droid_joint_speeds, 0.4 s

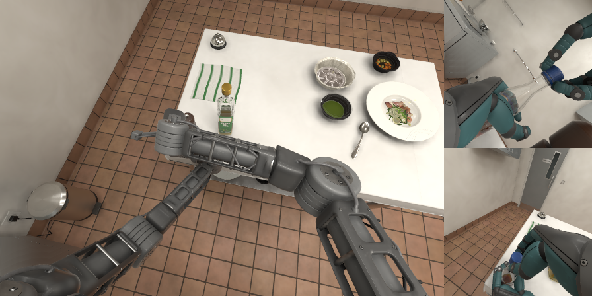R joints 63 -6 -88 81 28 -70 91, 470 250 179, -5 30 -95, 99 12 -1, 18, tips 19 32 124, 19 68 125, 4 63 125, -12 60 122. L joints 11 -2 -26 61 96 102 19, 506 290 82, 77 64 2, 64 -77 1, 2, tips 17 -13 125, 20 -28 97, 6 -32 92, -9 -30 90. Torso joints 540. Base. Head 11 69. Camera 215 11 779, 35 7 -93, 20 -98 0

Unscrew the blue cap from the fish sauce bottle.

[0.03, 0.08, 0.01, 0.01, 0.18, 0.25, -0.36, 0.96, -0.003, 0.002, -0.001, 0.000, 0.000, 0.000, 0.000, 0.000, 0.000, 0.000, 0.000, 0.000, 0.00, 0.00, 0.00, 0.00, 0.00, 0.00, 0.00, 1.00, 0.000, 0.000, 0.000, 0.000, 0.000, 0.000, 0.000, 0.000, 0.000, 0.000, 0.000, 0.000, 0.000, 0.000, 0.000, 0.000, 0.00, 0.00]
